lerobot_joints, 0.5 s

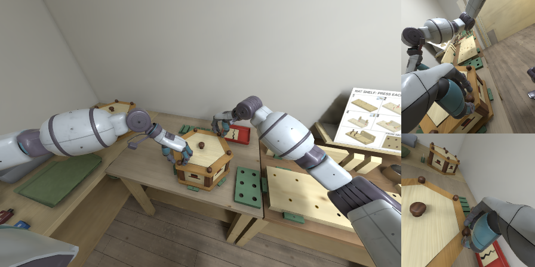R joints 67 28 -55 97 56 -68 7, 735 29 176, 4 4 -100, 67 74 5, 30, tips 21 33 153, 34 83 155, 9 83 154. L joints 68 70 -66 124 97 -54 -34, 495 195 178, 1 -5 -100, -19 98 -5, 30, tips 21 -33 153, 34 -83 155, 9 -83 154. Torso joints 545. Base. Head 12 41. Camera 142 17 681, 73 15 -66, 21 -98 0
{"right_j1.pos": 67.4, "right_j2.pos": 28.0, "right_j3.pos": -55.5, "right_j4.pos": 96.8, "right_j5.pos": 55.7, "right_j6.pos": -67.7, "right_j7.pos": 6.9, "right_grip.pos": 25, "right_thumb_x.pos": 21.1, "right_thumb_y.pos": 32.8, "right_thumb_z.pos": 153.1, "right_index_x.pos": 33.5, "right_index_y.pos": 83.5, "right_index_z.pos": 155.0, "right_middle_x.pos": 9.2, "right_middle_y.pos": 83.1, "right_middle_z.pos": 154.0, "left_j1.pos": 68.1, "left_j2.pos": 70.1, "left_j3.pos": -66.4, "left_j4.pos": 124.4, "left_j5.pos": 96.7, "left_j6.pos": -54.1, "left_j7.pos": -34.2, "left_grip.pos": 25, "left_thumb_x.pos": 21.0, "left_thumb_y.pos": -33.1, "left_thumb_z.pos": 153.2, "left_index_x.pos": 33.8, "left_index_y.pos": -83.3, "left_index_z.pos": 154.8, "left_middle_x.pos": 8.7, "left_middle_y.pos": -83.2, "left_middle_z.pos": 154.2, "t1.pos": 544.9, "forward.pos": 0.0, "left.pos": 0.0, "turn_left.pos": 0.0, "pan.pos": 11.9, "tilt.pos": 41.4}

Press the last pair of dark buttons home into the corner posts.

{"right_j1.pos": 69.5, "right_j2.pos": 25.1, "right_j3.pos": -55.5, "right_j4.pos": 93.7, "right_j5.pos": 55.8, "right_j6.pos": -68.6, "right_j7.pos": 6.6, "right_grip.pos": 25, "right_thumb_x.pos": 21.5, "right_thumb_y.pos": 32.9, "right_thumb_z.pos": 153.1, "right_index_x.pos": 33.6, "right_index_y.pos": 82.9, "right_index_z.pos": 154.0, "right_middle_x.pos": 9.2, "right_middle_y.pos": 84.1, "right_middle_z.pos": 154.1, "left_j1.pos": 69.4, "left_j2.pos": 67.2, "left_j3.pos": -65.7, "left_j4.pos": 125.2, "left_j5.pos": 94.4, "left_j6.pos": -55.7, "left_j7.pos": -29.5, "left_grip.pos": 26, "left_thumb_x.pos": 21.1, "left_thumb_y.pos": -32.2, "left_thumb_z.pos": 153.2, "left_index_x.pos": 33.6, "left_index_y.pos": -84.2, "left_index_z.pos": 154.8, "left_middle_x.pos": 8.7, "left_middle_y.pos": -83.0, "left_middle_z.pos": 154.1, "t1.pos": 544.9, "forward.pos": 0.2, "left.pos": 0.1, "turn_left.pos": 0.0, "pan.pos": 11.8, "tilt.pos": 41.4}
